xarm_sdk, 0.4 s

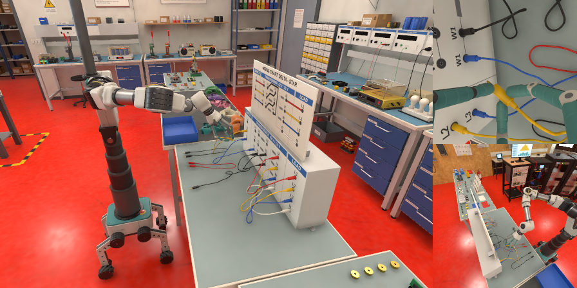R 659 -224 974, 54 -2 -84, -66 61 -44, 17, tips 0 -23 200, 11 2 197, -10 1 197. Base. Camera 248 -1415 1619, 24 85 -48, 96 -28 -1
arm.set_servo_cartesian([659.1, -223.6, 974.4, -152.6, 18.3, -123.8])
arm.set_gripper_position(80)
arm.move_thumb(0.0, -22.9, 199.9)
arm.move_index(10.6, 2.0, 197.0)
arm.move_middle(-10.2, 1.5, 196.6)
base.move(0.0, 0.0, 0.0)

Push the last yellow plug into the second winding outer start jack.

arm.set_servo_cartesian([721.2, -265.0, 973.9, -142.9, 2.0, -96.0])
arm.set_gripper_position(6)
arm.move_index(-6.8, 0.1, 190.8)
arm.move_middle(7.4, -0.1, 190.5)
base.move(0.1, 0.0, 0.0)
